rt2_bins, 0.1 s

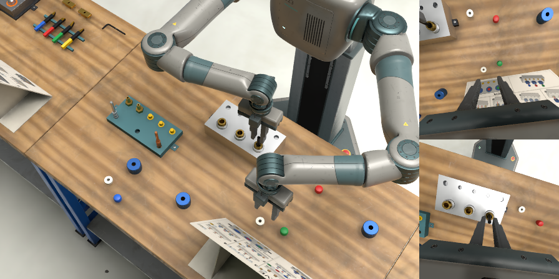R 451 68 129, 1 0 -100, -14 99 0, 21. L 653 242 161, 0 0 -100, 0 100 0, 48. Base. Camera 1227 569 1701, -37 -34 -86, -62 78 -4

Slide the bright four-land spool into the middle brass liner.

0 131 119 132 127 129 126 214 128 128 128 128 128 128 159 128 128 128
